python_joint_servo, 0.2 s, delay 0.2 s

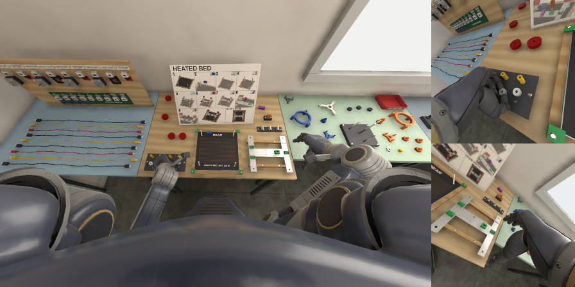R joints 30 -3 18 129 28 -98 -37, 322 -341 151, 0 0 -100, 100 0 0, 96, tips 15 -12 123, 21 106 124, 4 106 125, -13 107 122, -28 104 102. L joints -10 -29 -4 114 -34 -62 70, 321 218 1, 9 -9 -99, -72 -69 0, 5, tips 18 -32 106, 18 -61 107, 7 -43 70, -10 -40 62, -21 -39 56. Torso joints 664. Base. Head 0 63. Camera 94 -1 685, 45 0 -89, 0 -100 0
right.servo_j([0.529, -0.056, 0.312, 2.255, 0.484, -1.716, -0.645])
right.gripper.move(0.096)
right.move_thumb(0.015, -0.012, 0.123)
right.move_index(0.021, 0.106, 0.124)
right.move_middle(0.004, 0.106, 0.125)
right.move_ring(-0.013, 0.107, 0.122)
right.move_little(-0.028, 0.104, 0.102)
left.servo_j([-0.180, -0.510, -0.072, 1.987, -0.585, -1.076, 1.220])
left.gripper.move(0.005)
left.move_thumb(0.018, -0.032, 0.106)
left.move_index(0.018, -0.061, 0.107)
left.move_middle(0.007, -0.043, 0.070)
left.move_ring(-0.010, -0.040, 0.062)
left.move_little(-0.021, -0.039, 0.056)
torso.move(0.664)
base.move(0.000, 0.000, 0.000)
head.move(-0.001, 1.098)

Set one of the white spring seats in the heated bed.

left.servo_j([-0.182, -0.512, -0.069, 2.022, -0.571, -1.099, 1.190])
left.gripper.move(0.001)
left.move_thumb(0.018, -0.034, 0.105)
left.move_index(0.019, -0.056, 0.106)
left.move_middle(0.007, -0.043, 0.065)
left.move_ring(-0.010, -0.041, 0.058)
left.move_little(-0.021, -0.040, 0.052)
head.move(0.000, 1.096)
